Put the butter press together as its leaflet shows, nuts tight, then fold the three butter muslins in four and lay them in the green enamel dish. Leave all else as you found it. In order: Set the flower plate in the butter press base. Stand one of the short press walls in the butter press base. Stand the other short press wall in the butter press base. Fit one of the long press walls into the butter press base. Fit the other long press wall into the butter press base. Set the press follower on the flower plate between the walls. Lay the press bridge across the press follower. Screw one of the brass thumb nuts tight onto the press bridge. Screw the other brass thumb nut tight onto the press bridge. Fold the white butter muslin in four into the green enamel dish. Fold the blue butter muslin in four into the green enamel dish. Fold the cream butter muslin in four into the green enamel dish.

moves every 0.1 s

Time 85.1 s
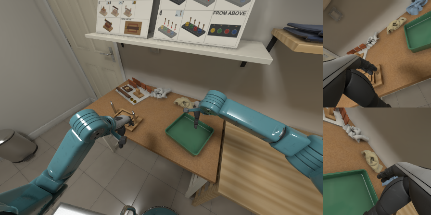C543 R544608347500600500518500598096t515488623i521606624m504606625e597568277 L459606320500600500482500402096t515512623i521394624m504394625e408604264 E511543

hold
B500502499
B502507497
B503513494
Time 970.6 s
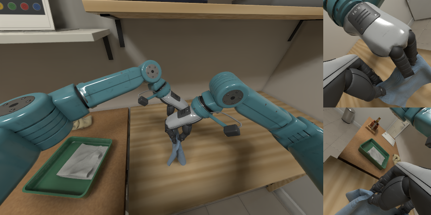C538 R511578307500600500401500511000t515535625i522549625m502549626e599563298 L514578327500600500401500511000t514463625i520449626m504450625e437538288 E488538

R497492499500497500500 L495492498500498500500
R498496499 L497496500500499500500
L499499500
hold
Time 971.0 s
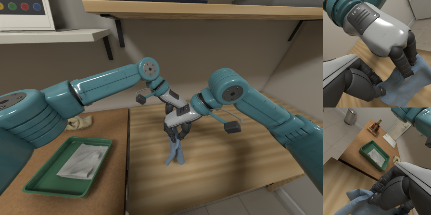C538 R511577306500600500400500509000t515535625i522549625m502549626e598562299 L513577327500600500400500509000t514463625i520449626m504450625e434536287 E488538

hold
hold
hold
hold
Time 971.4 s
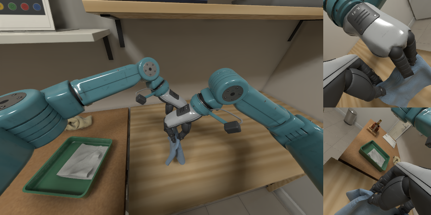C538 R511577306500600500400500509000t515535625i522549625m502549626e598562299 L513577327500600500400500509000t514463625i520449626m504450625e434536287 E488538

hold
hold
hold
hold
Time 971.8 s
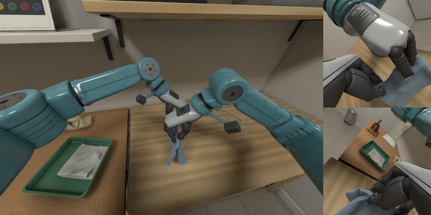C538 R511577306500600500400500509000t515535625i522549625m502549626e598562299 L513577327500600500400500509000t514463625i520449626m504450625e434536287 E488538

hold
hold
hold
hold
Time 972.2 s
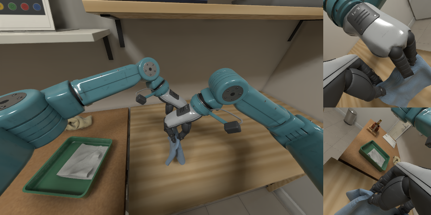C538 R511577306500600500400500509000t515535625i522549625m502549626e598562299 L513577327500600500400500509000t514463625i520449626m504450625e434536287 E488538

hold
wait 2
B500502500
B500511500
B500524500
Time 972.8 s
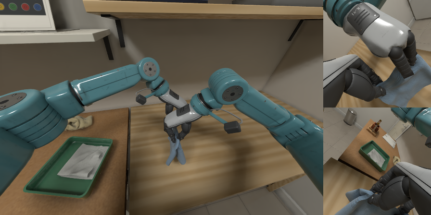C538 R511577306499600500400499509000t515535625i522549625m502549626e597562299 L513577327500600500400500509000t514463625i520449626m504450625e434536287 E488538

B500536500
B500547500
B500555499
B500559499
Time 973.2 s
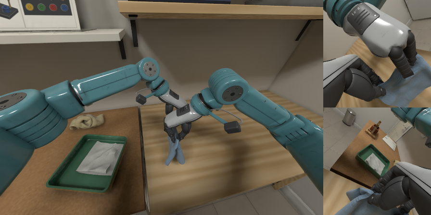C538 R511577306500600500400499509000t515535625i522549625m502549626e597562299 L513577327500600500400500509000t514463625i520449626m504450625e434536287 E488538

B500561499
B500561500
B500557500
B500550499
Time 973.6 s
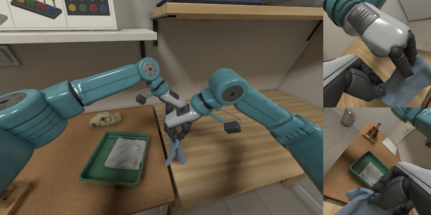C538 R511577306500600500400500509000t515535625i522549625m502549626e598562299 L513577327500600500400500509000t514463625i520449626m504450625e435536287 E488538

R502500500 B500541499
B500530500
B500518500
hold
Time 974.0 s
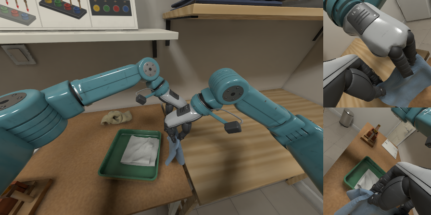C538 R511577306500600500400500509000t515535625i522549625m502549626e598562299 L513577327500600500400500509000t514463625i520449626m504450625e435536288 E488538

hold
hold
hold
hold
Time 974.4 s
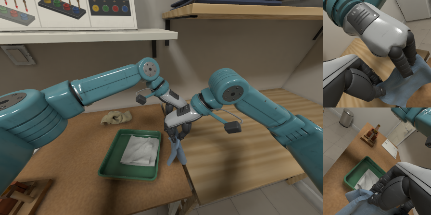C538 R511577306500600500400500509000t515535625i522549625m502549626e598562299 L513577327500600500400500509000t514463625i520449626m504450625e434536287 E488538

hold
hold
hold
hold
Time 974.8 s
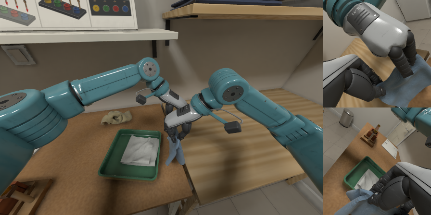C538 R511577306500600500400500509000t515535625i522549625m502549626e598562299 L513577327500600500400500509000t514463625i520449626m504450625e434536287 E488538

hold
hold
hold
hold
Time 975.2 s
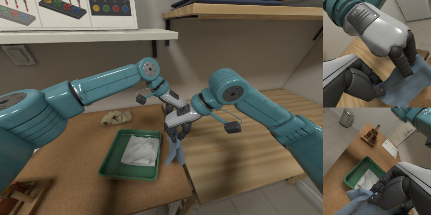C538 R511577306500600500400500509000t515535625i522549625m502549626e598562299 L513577327500600500400500509000t514463625i520449626m504450625e434536287 E488538

hold
hold
hold
hold
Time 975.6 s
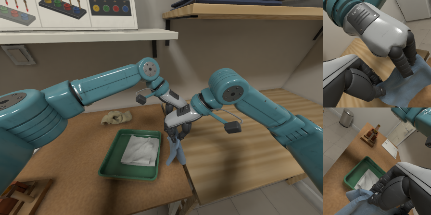C538 R511577306500600500400500509000t515535625i522549625m502549626e598562299 L513577327500600500400500509000t514463625i520449626m504450625e434536287 E488538

hold
hold
hold
hold
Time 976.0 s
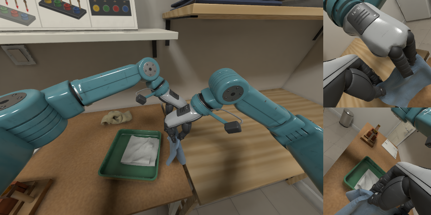C538 R511577306500600500400500509000t515535625i522549625m502549626e598562299 L513577327500600500400500509000t514463625i520449626m504450625e434536287 E488538

hold
hold
hold
hold
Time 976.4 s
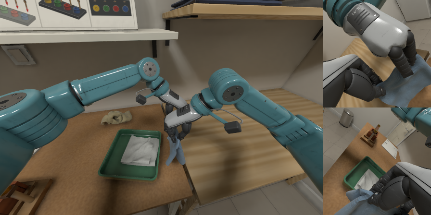C538 R511577306500600500400500509000t515535625i522549625m502549626e598562299 L513577327500600500400500509000t514463625i520449626m504450625e434536287 E488538

hold
hold
hold
R500502500 L499503500
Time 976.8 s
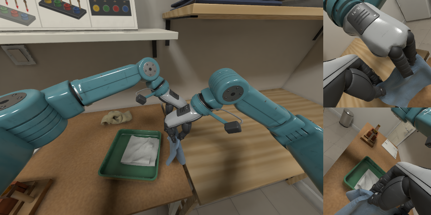C538 R511577306500600500400500509000t515535625i522549625m502549626e598562299 L513577327500600500400500509000t514463625i520449626m504450625e434536287 E488538

R499505500 L499505500
R498508499500499500500 L497508500500499500500
R497510499 L496510499
R495512499500499500500 L494512499500499500500
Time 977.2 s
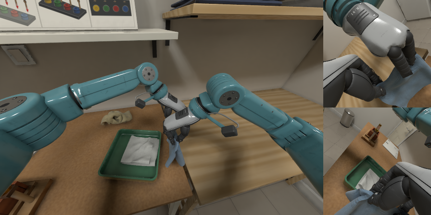C538 R510580306500600500400500508000t515535625i522549625m502549626e598564298 L511580326500600500400500508000t514463625i520449626m504450625e433538287 E488538

R493513498 L493513499500499500500
R491512498 L490513499500499500500
R488511498500499500500 L487512498
R484511498 L483510498
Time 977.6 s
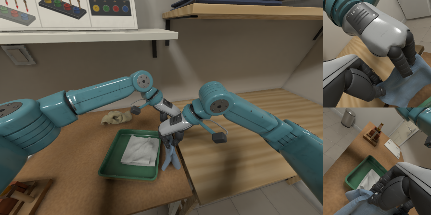C538 R505586305500600500400500507000t515535625i522549625m502549626e595567299 L507586326500600500400500507000t514463625i520449626m504450625e428541287 E488538

R480510498 L480510499
R478509499 L479509499
R478509499 L479509499e482502495
R479509499500500498500 L479509500500500499500
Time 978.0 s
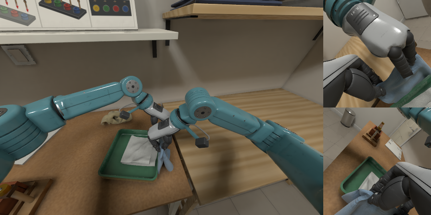C538 R496590305500600500400500506000t515535625i522549625m502549626e587570301 L498590325500600500400500507000t514463625i520449626m504450625e420543285 E488538

R480510500500500497500 L480509500500500498500
R480509501500500497500 L480510501500500497500
R480509502500500497500 L479510502500500497500
R480509502500501497500 L479510502499500497500
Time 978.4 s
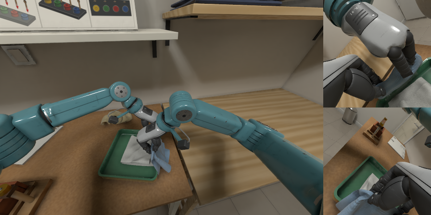C538 R488594306505600500400505507000t515535625i522549625m502549626e577572304 L489594326505600500400505507000t514463625i520449626m504450625e413547282 E488538

R480510502500501497500 L480509502499500497500
R480511501500500497500 L480510502500500496500
R480511501500500497500 L480511502500500496500
R480511501500500496500 L480512501500500496500
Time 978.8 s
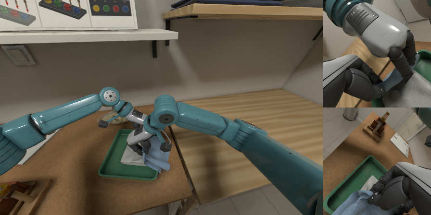C538 R479598306510599499401510507000t515535625i522549625m502549626e567572306 L481598326510599500401510507000t514463625i520449626m504450625e407552278 E488538

R481511501500500496500 L481511502500500496500e488507492
R481511501500500496500 L481511502499500496500
R481511501500500497500 L480512502499500497500
R480511502500500497500 L480512501500500497500
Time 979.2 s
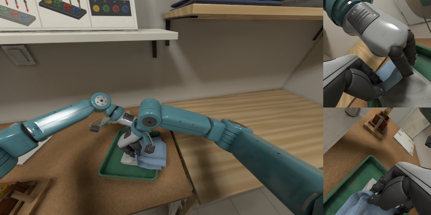C538 R471603307516599499402516507000t515535625i522549625m502549626e557572306 L473603327516599499402516507000t514463625i520449626m504450625e402556275 E488538

R480512502500500496500 L480511501500500496500
R481511501500500496500 L481511502500500496500
R481511501500500497500 L481511502500500496500
R481510501500500497500 L481510502500500497500
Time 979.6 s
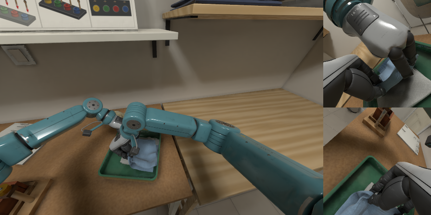C538 R463608307522598499403522507000t515536625i522549625m502549626e547572305 L465608327522598499403522507000t514463625i520449626m504450625e398560271 E488538

R481509501500500497500 L481509502500500498500
R483508501500500498500 L483508501499500498500
R485507501500500499500 L485507501
R488505501500500499500 L487505501500500499500
